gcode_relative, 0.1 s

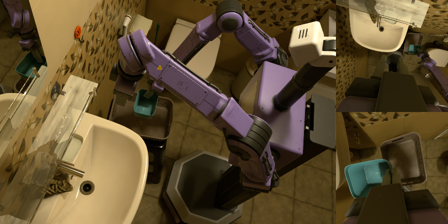R 517 -115 862, 33 18 -93, 9 -98 -16, 8. L 541 213 1345, 11 0 -99, 5 -100 1, 34. Camera 420 643 2085, -1 -50 -87, -95 -26 17

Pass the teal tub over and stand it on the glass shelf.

T1 G91 G1 X5.4 Y7.9 Z20.9 A0.4 B0.0 C0.3 S6.2
T2 G91 G1 X-2.0 Y-9.1 Z-10.7 A0.0 B-2.6 C1.4 S34.1
